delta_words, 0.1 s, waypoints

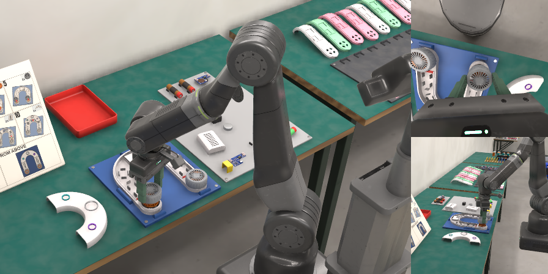R -72 1195 1269, 0 100 0, -55 0 -84, 57. Base. Camera 1259, 4 62 78, 100 -6 0

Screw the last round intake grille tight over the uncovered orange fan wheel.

R up 1 away 1 cw 1 close 6 B500500500
